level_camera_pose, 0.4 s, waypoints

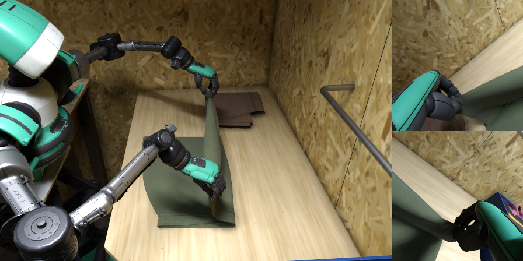R 27 648 681, 13 99 -1, 99 -13 -3, 0, tips 16 46 121, 20 61 125, 4 59 125, -12 54 122, -27 57 109. L 35 556 1098, 13 99 0, -99 13 2, 0, tips 15 -46 121, 17 -60 126, 4 -57 125, -12 -52 122, -28 -55 109. Base. Camera 773, -1 54 84, 100 2 0
R507662420513599499599487497000t500500500i500500500m500500500r500500500l500500500 L509639524513599500401513502000t500500500i500500500m500500500r500500500l500500500 B500500500

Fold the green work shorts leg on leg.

R506661420514599499599486497000t503522488i500480492m501492497 L508638525514599500401514502000t504476487i503522491m500507497 B499500500
